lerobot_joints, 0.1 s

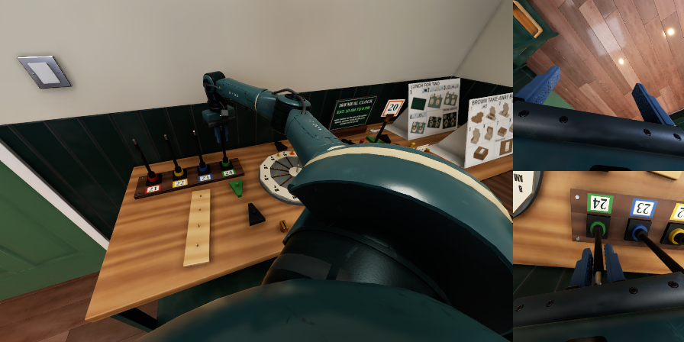R joints 87 49 -78 48 -97 95 -167, 565 -481 153, 1 1 -100, 27 96 1, 19. L joints -30 79 55 122 94 -115 32, 291 439 221, 0 0 -100, -12 99 0, 110. Torso joints 369. Base. Head -53 40. Camera 80 -68 506, 46 -61 -64, -80 -60 0
{"right_j1.pos": 86.7, "right_j2.pos": 49.5, "right_j3.pos": -78.0, "right_j4.pos": 48.1, "right_j5.pos": -97.4, "right_j6.pos": 95.2, "right_j7.pos": -166.5, "right_grip.pos": 17, "left_j1.pos": -30.5, "left_j2.pos": 78.8, "left_j3.pos": 54.7, "left_j4.pos": 122.3, "left_j5.pos": 94.1, "left_j6.pos": -115.1, "left_j7.pos": 32.2, "left_grip.pos": 100, "t1.pos": 368.5, "forward.pos": 0.0, "left.pos": 0.0, "turn_left.pos": 0.0, "pan.pos": -53.0, "tilt.pos": 40.1}

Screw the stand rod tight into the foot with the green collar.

{"right_j1.pos": 86.6, "right_j2.pos": 49.5, "right_j3.pos": -78.1, "right_j4.pos": 48.0, "right_j5.pos": -97.4, "right_j6.pos": 95.2, "right_j7.pos": -166.7, "right_grip.pos": 17, "left_j1.pos": -30.5, "left_j2.pos": 78.8, "left_j3.pos": 54.7, "left_j4.pos": 122.3, "left_j5.pos": 94.1, "left_j6.pos": -115.1, "left_j7.pos": 32.2, "left_grip.pos": 100, "t1.pos": 368.5, "forward.pos": 0.1, "left.pos": 0.2, "turn_left.pos": 0.0, "pan.pos": -52.9, "tilt.pos": 40.1}
